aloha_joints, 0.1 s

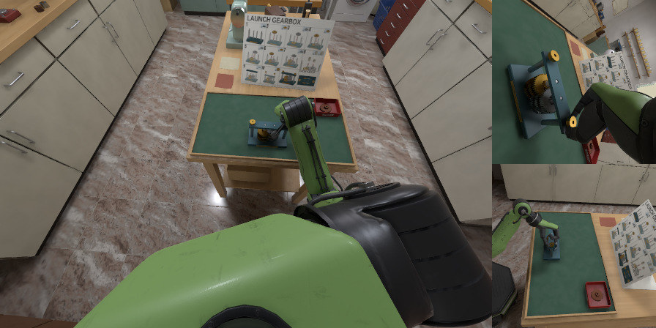R joints 11 20 124 -97 -14, 485 -304 126, 1 -47 -88, 99 13 -5, 9, tips 15 29 124, 16 64 125, 7 44 73, -10 40 65. Torso joints 685. Base. Camera 111 -18 639, 43 -13 -89, -29 -96 0
[0.184, 0.346, 2.172, -1.691, -0.249, 0.10, 0.015, 0.029, 0.124, 0.016, 0.064, 0.125, 0.007, 0.044, 0.073, -0.010, 0.040, 0.065, 0.685, 0.000, 0.000, 0.000]

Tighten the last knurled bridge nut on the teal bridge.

[0.212, 0.378, 2.152, -1.768, 0.231, 0.00, 0.017, 0.044, 0.120, 0.018, 0.048, 0.120, 0.007, 0.044, 0.070, -0.010, 0.040, 0.062, 0.685, 0.000, 0.000, 0.000]
